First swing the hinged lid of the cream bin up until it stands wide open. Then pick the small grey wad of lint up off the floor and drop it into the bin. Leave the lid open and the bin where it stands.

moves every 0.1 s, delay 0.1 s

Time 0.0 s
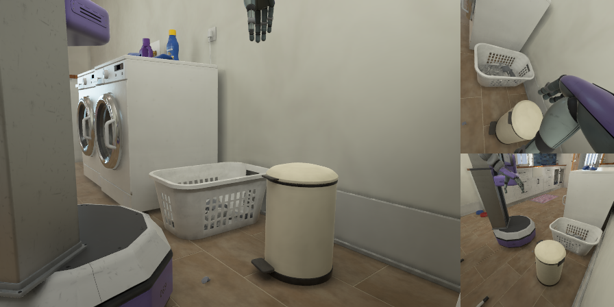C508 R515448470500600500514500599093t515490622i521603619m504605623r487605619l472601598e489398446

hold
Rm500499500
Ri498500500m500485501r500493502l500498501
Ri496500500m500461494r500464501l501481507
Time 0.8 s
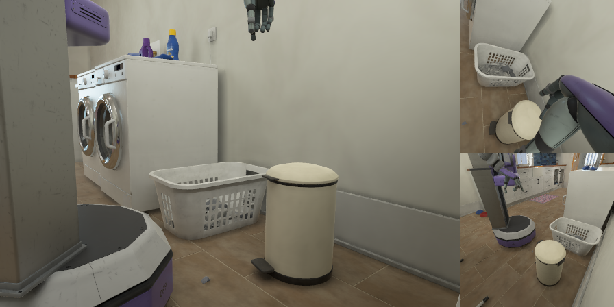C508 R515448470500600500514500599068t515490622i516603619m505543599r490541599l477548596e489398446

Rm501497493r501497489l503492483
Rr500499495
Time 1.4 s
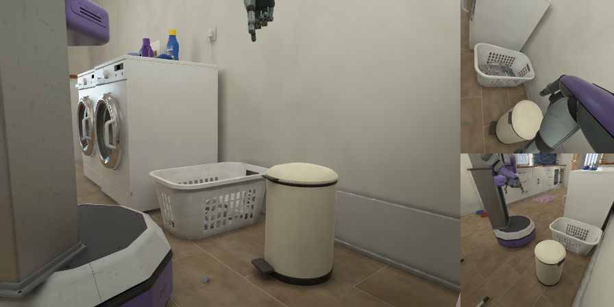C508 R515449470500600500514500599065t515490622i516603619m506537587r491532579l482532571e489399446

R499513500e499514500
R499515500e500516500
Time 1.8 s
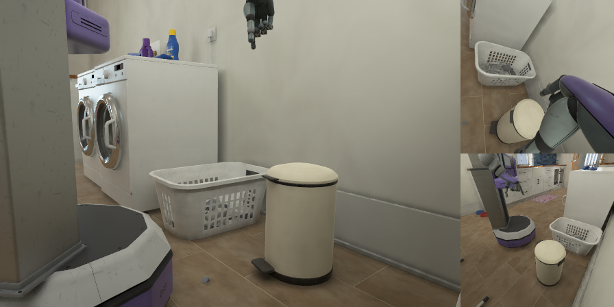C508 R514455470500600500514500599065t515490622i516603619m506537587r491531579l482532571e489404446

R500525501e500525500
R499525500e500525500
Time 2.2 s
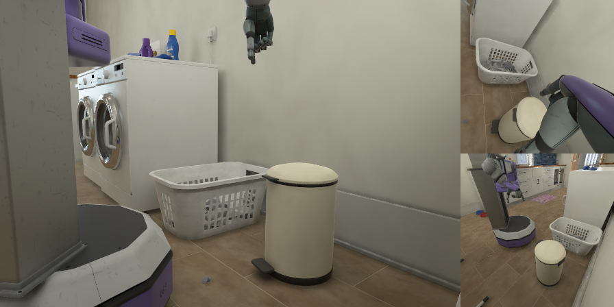C508 R514465470500600500514500599065t515490622i516603619m506537587r491531579l482532571e489414446

R500519501e500520500
R500521501e500522500
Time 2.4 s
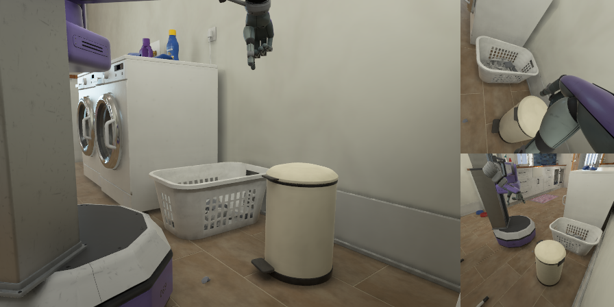C508 R515469470500600500514500599065t515490622i516603619m506537587r491531579l482532571e489418446

R499523500e500523500
R500520500e500520500
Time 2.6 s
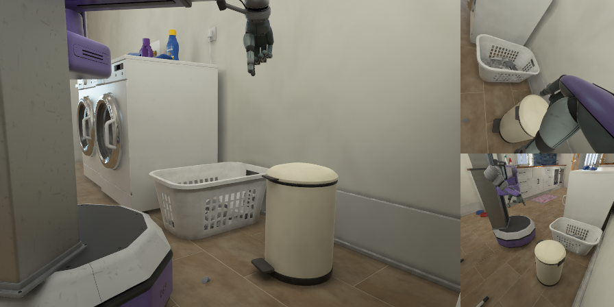C508 R515474470500600500514500599065t515490622i516603619m506537587r491531579l482532571e489423446

R500518500e500518500
R500516501e500517500
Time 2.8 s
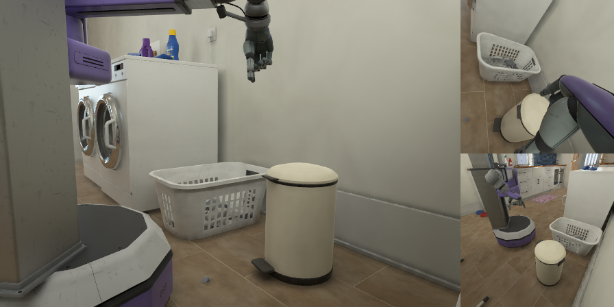C508 R515478470500600500514500599065t515490622i516603619m506537587r491531579l482532571e489427446

R499519501e499520500
R499520501e500521500
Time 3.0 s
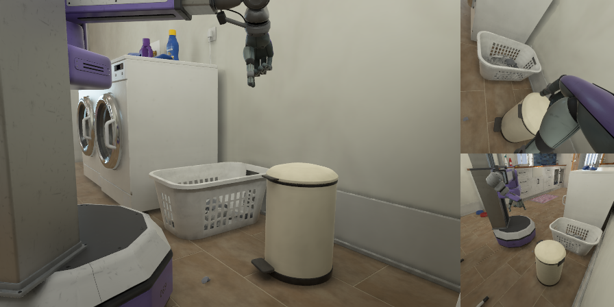C508 R515482470500600500514500599065t515490622i516603619m506537587r491531579l482532571e490431446

R500522500e500522500
R500519500e500520500
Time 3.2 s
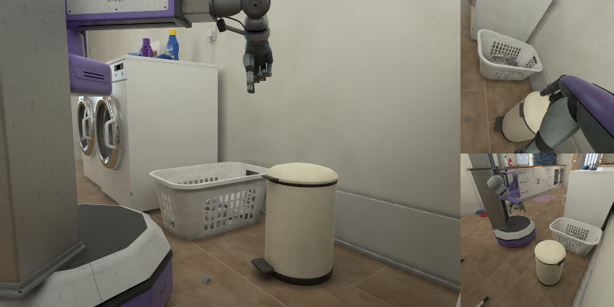C508 R514487470500600500514500599065t515490622i516603619m506537587r491531579l482532571e489435446

R500519500e500520500
R499521500e500522500
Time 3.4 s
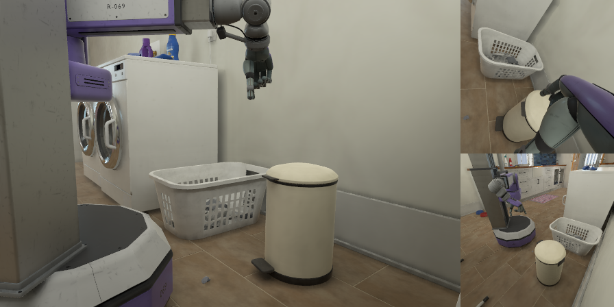C508 R515491470500600500514500599065t515490622i516603619m506537587r491531579l482532571e489440446

R499523500e500523500
R500521501e500521500
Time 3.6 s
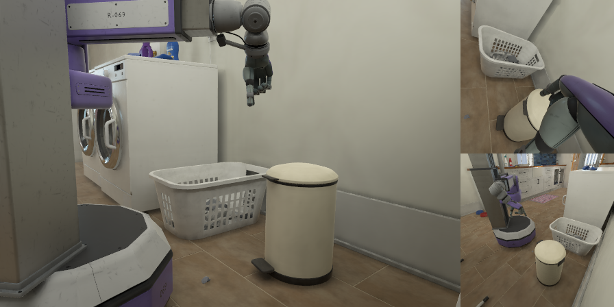C508 R514495470500600500514500599065t515490622i516603619m506537587r491531579l482532571e489444446

R500517501e500518500
R500520500e499521500
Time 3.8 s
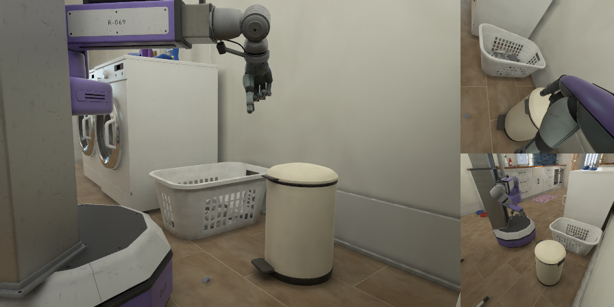C508 R515500470500600500514500599065t515490622i516603619m506537587r491531579l482532571e489449446

R499523500e500523500
R500519500e500519500
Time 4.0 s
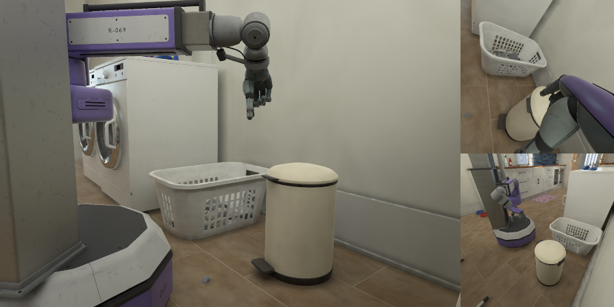C508 R515504470500600500514500599065t515490622i516603619m506537587r491531579l482532571e489453446

R500515501e500516500
R500518501e500519500
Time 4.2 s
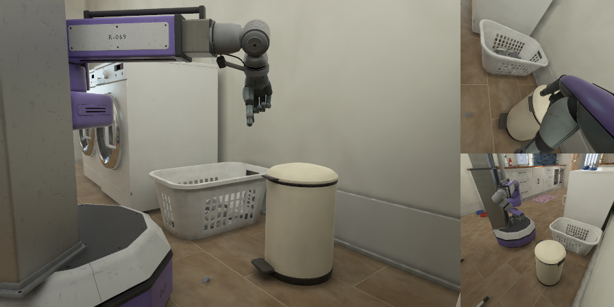C508 R515508470500600500514500599065t515490622i516603619m506537587r491531579l482532571e489457446

R499521501e499522500
R499523500e500523500
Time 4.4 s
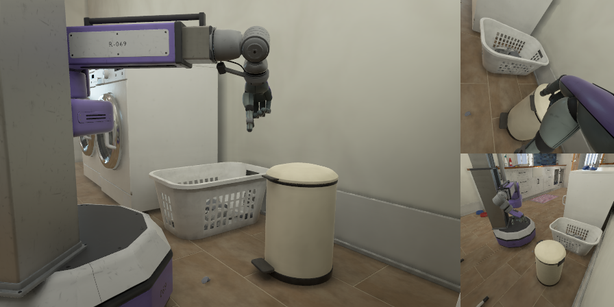C508 R515512470500600500514500599065t515490622i516603619m506537587r491531579l482532571e489461446

R500520500e500520500
R500517500e500518499
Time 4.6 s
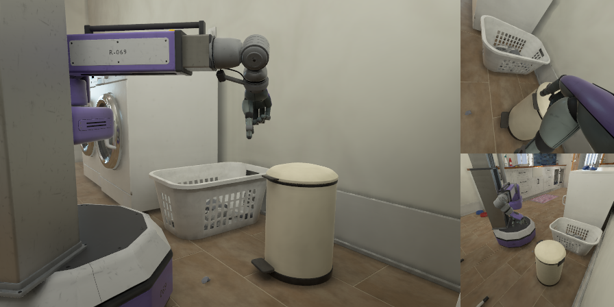C508 R514517470500600500514500599065t515490622i516603619m506537587r491531579l482532571e489466446

R500519500e500520500
R500521500e500522500
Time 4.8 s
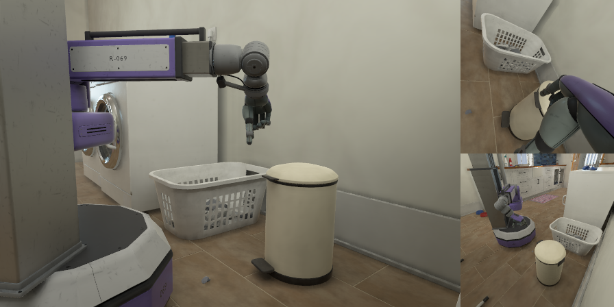C508 R515520470500600500514500599065t515490622i516603619m506537587r491531579l482532571e489469446

R500522500e500523500
R499524501e500524500
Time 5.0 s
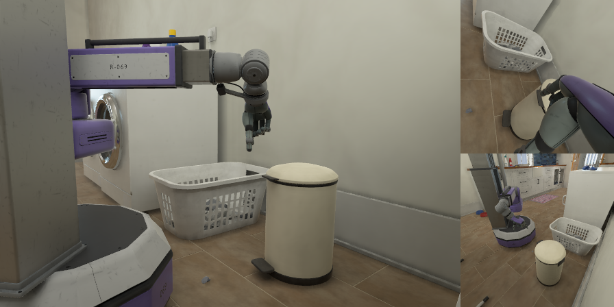C508 R515525470500600500514500599065t515490622i516603619m506537587r491531579l482532571e489474446

R499521501e499521500
R500517500e500518500
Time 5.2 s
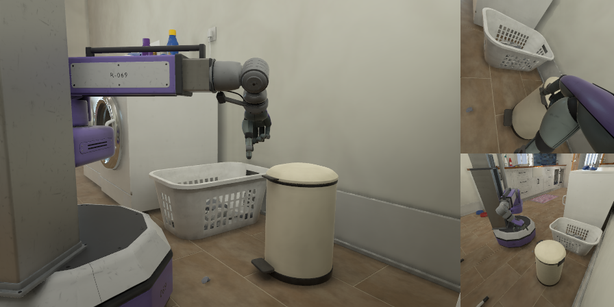C508 R514530470500600500514500599065t515490622i516603619m506537587r491531579l482532571e489479446

R500518500e500519500
R500522500e500522500
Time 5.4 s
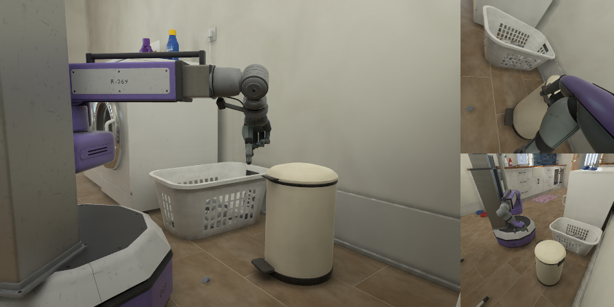C508 R515534470500600500514500599065t515490622i516603619m506537587r491531579l482532571e489483446

R500519501e500520500
R500518500e500519500
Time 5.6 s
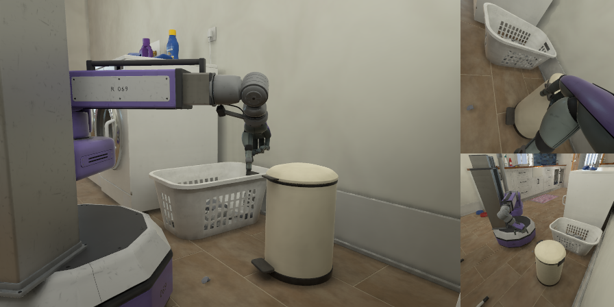C508 R515538470500600500514500599065t515490622i516603619m506537587r491531579l482532571e489487446

R500518500e500519500
R500517500e500518500
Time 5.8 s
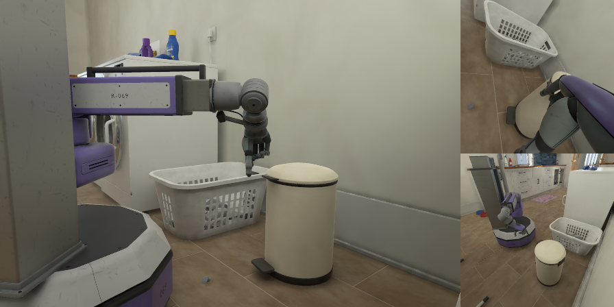C508 R515542470500600500514500599065t515490622i516603619m506537587r491531579l482532571e489491446

R499513501e500515500
R499510500
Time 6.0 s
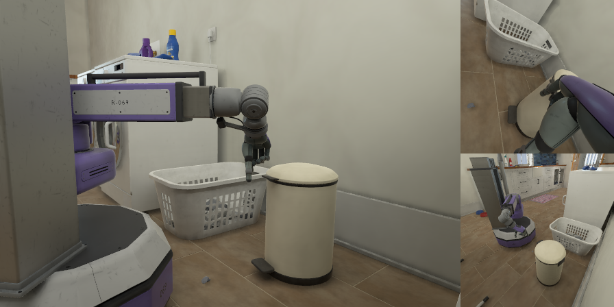C508 R515546470500600500515500599065t515490622i516603619m506537587r491531579l482532571e490495446

R500506500e500507500
hold
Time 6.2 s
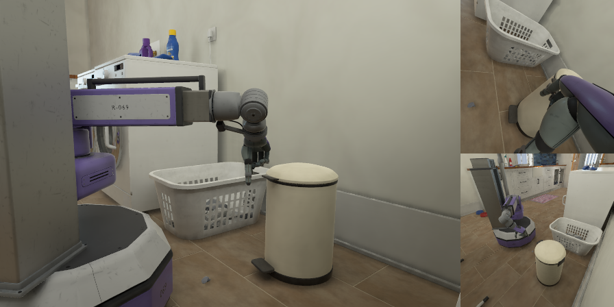C508 R514547470500600500514500599065t515490622i516603619m506537587r491531579l482532571e489497446

hold
hold
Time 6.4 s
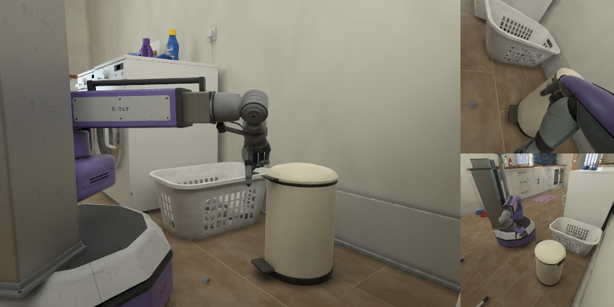C508 R515548470500600500514500599065t515490622i516603619m506537587r491531579l482532571e489498446

hold
hold
R500502500
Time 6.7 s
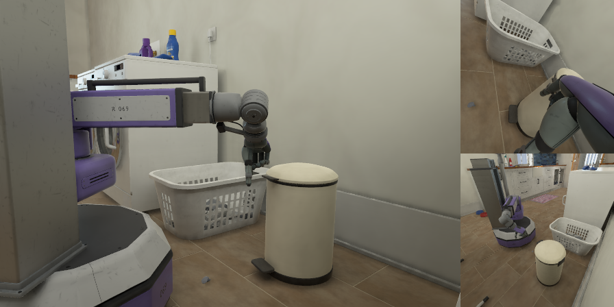C508 R515548470500600500514500599065t515490622i516603619m506537587r491531579l482532571e489498446

R500506500e500506500
R499510500e499510501
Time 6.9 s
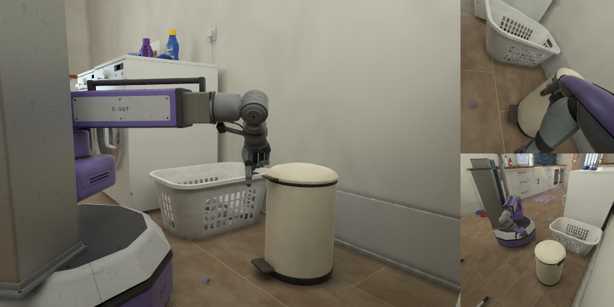C508 R515548470500600500514500599065t515490622i516603619m506537587r491531579l482532571e490498446

R499510501e499511500
R500505501
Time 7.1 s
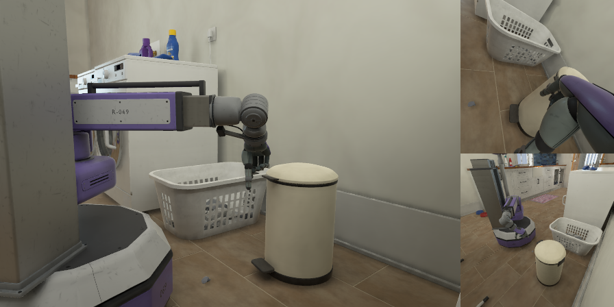C508 R514551470500600500514500599065t515490622i516603619m506537587r491531579l482532571e489500446

R500501500
hold
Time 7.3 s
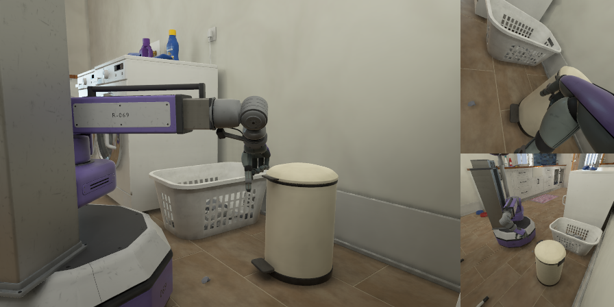C508 R515551470500600500514500599065t515490622i516603619m506537587r491531579l482532571e489502446

hold
hold
R502508506507504499500
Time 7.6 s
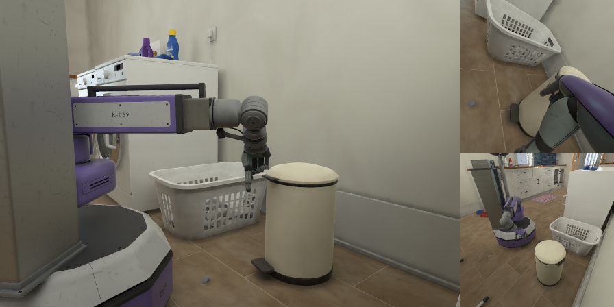C508 R514552470500600500514500599065t515490622i516603619m506537587r491531579l482532571e489502446

R504517511515509497500
R505524515522512495500
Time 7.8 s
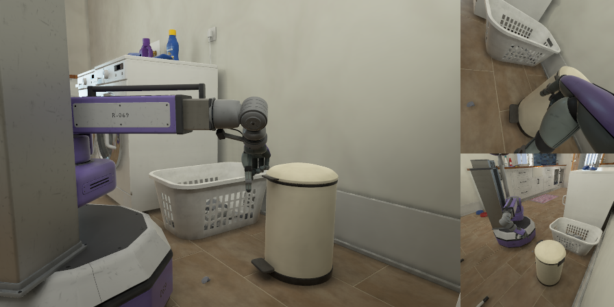C508 R515553471500600504516496599065t515490622i516603619m506537587r491531579l482532571e489504445

R505527518525514493500
R505529520527515491500
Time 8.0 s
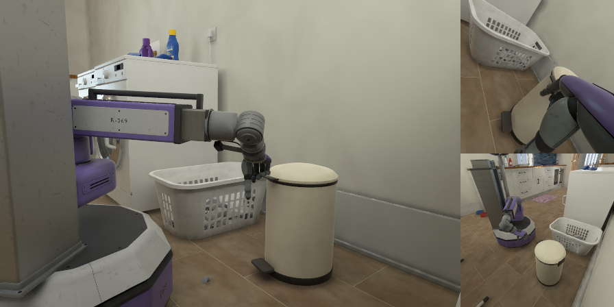C508 R516558474504598518524481595065t515490622i516603619m506537587r491531579l482532571e486512443

R505529521527516489500
R505530521526516488500
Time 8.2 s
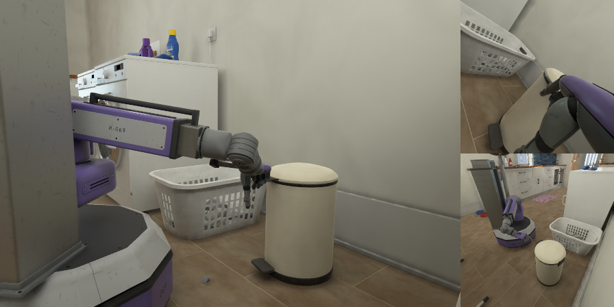C508 R518563479513593535532463587065t515490622i516603619m506537587r491531579l482532571e482523441

R504529521524516487500
R504526519521515488500
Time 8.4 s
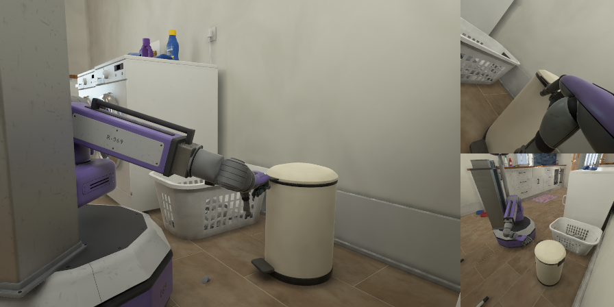C508 R519569484525583550537444574065t515490622i516603619m506537587r491531579l482532571e476535442

R503522515517512489500
R502514509510507493500
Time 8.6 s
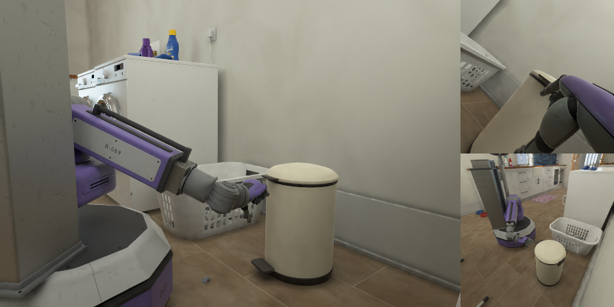C508 R520574489538572559539430560065t515490622i516603619m506537587r491531579l482532571e472547445

hold
hold
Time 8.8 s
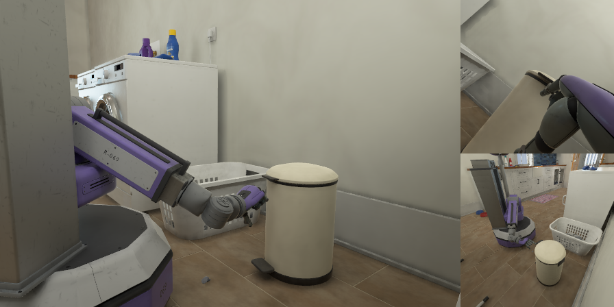C508 R521577491545564562538423552065t515490622i516603619m506537587r491531579l482532571e470554447

hold
hold
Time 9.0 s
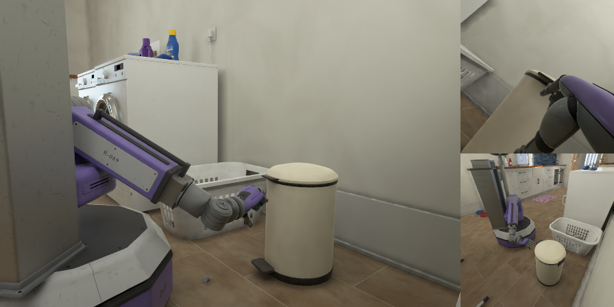C508 R521578491546564562538423552065t515490622i516603619m506537587r491531579l482532571e470554447

R508499506
R515497512
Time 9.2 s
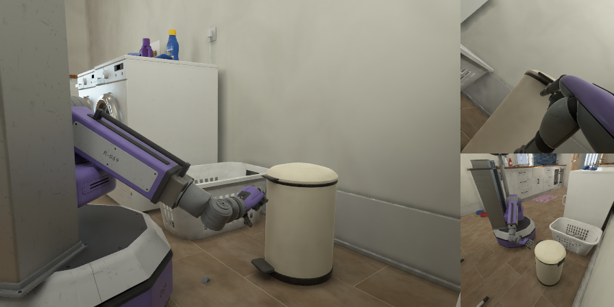C508 R522577491545564562538423552065t515490622i516603619m506537587r491531579l482532571e470554447

R518490514499501501500
R516482512
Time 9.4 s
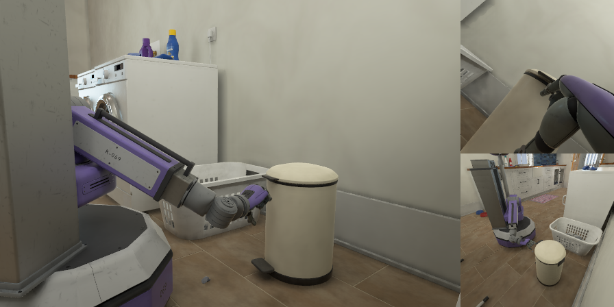C508 R525577494545564562538423552065t515490622i516603619m506537587r491531579l482532571e473554449

R510475507
R504472503501500499500
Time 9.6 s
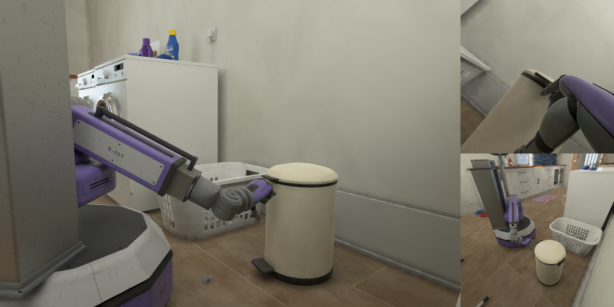C508 R529572496545565561539424552065t515490622i516603619m506537587r491531579l482532571e475551451

R502470501
R503468502
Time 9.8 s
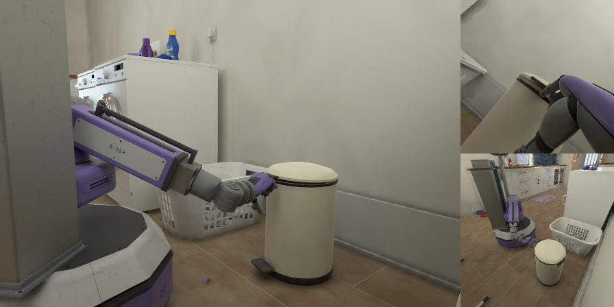C508 R529567496545565561539424552064t515490622i516602619m506537587r491531579l482532571e476546452

R506462503i500502499
R509455504
